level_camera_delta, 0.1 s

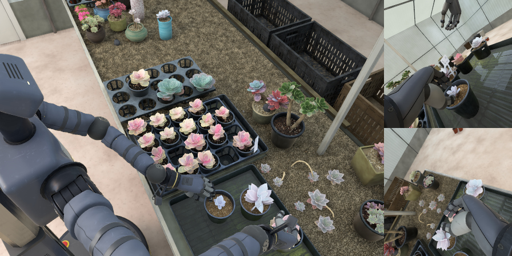R 289 900 382, 28 45 85, 67 54 -51, 19, tips 15 30 125, 21 64 125, 4 64 125, -12 64 121, -27 66 109. L 53 1085 539, 51 86 -8, -85 51 14, 25, tips 15 -27 125, 21 -67 126, 4 -67 125, -12 -67 122, -28 -69 109. Camera 1903, 0 77 64, 100 0 0

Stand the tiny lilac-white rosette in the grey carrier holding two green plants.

R500500500500500500501t500500500i500501500m500501500r501499500l500500500 L500505498500500500501t500500500i500500500l500500500
